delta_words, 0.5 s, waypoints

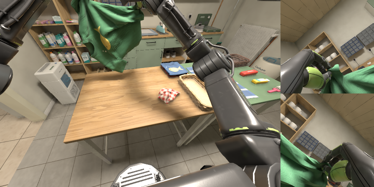R -7 26 655, -16 57 81, -13 -82 56, 0, tips 20 48 121, 24 59 126, 4 52 124, -12 50 122, -28 52 110. L -264 -21 599, -17 57 80, 12 82 -55, 0, tips 17 -48 121, 22 -61 126, 4 -55 124, -13 -53 122, -28 -54 109. Base. Head -12 45. Camera 470, 0 71 70, 100 0 0

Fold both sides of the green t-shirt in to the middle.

R right 0t500524486i495479491m500495497r500500500l500500500 L right 0t503478488i497522491m500506497r500499500l500500500 B500500500
